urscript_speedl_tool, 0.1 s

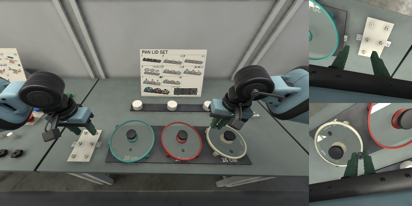R 251 364 225, 0 100 1, -97 0 23, 14. L -271 369 201, 0 100 0, -100 0 1, 52. Base. Head 0 46. Camera 495, 0 72 70, 100 0 0

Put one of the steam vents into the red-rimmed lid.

speedl(in_tool([0.145, 0.185, 0.000, -0.03, -0.02, -0.33]), a=5) # right
rq_move(255) # right
speedl(in_tool([0.000, 0.000, 0.000, 0.00, 0.00, 0.00]), a=5) # left
rq_move(134) # left
set_base([0.000, 0.000, 0.00])
set_head([0.00, 0.00])
